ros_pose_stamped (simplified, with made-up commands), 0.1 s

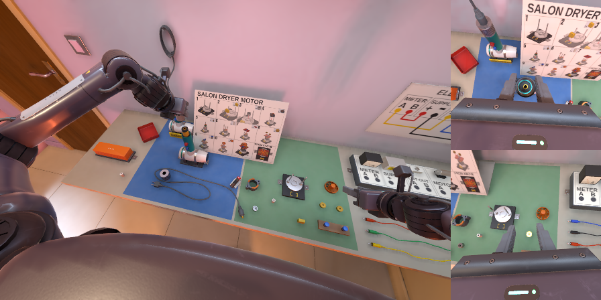R 431 -355 226, 61 11 -79, 17 -99 0, 39. L 573 287 316, 55 -1 -84, -1 -100 0, 33. Base. Camera 127 14 755, 57 12 -81, 21 -98 0
right_pose: {position: {x: 0.4307, y: -0.3550, z: 0.2260}, orientation: {x: -0.942, y: -0.081, z: -0.325, w: 0.029}}
right_gripper: {position: 0.0388}
left_pose: {position: {x: 0.5733, y: 0.2869, z: 0.3157}, orientation: {x: 0.958, y: -0.007, z: 0.287, w: 0.003}}
left_gripper: {position: 0.0332}
base: {forward: 0.0000, left: 0.0000, turn_left: 0.000}

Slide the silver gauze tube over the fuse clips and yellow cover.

right_pose: {position: {x: 0.4308, y: -0.3544, z: 0.2262}, orientation: {x: -0.942, y: -0.081, z: -0.325, w: 0.028}}
left_pose: {position: {x: 0.5734, y: 0.2833, z: 0.2889}, orientation: {x: 0.958, y: -0.006, z: 0.288, w: 0.004}}
left_gripper: {position: 0.0312}
base: {forward: 0.0000, left: -0.0001, turn_left: 0.000}
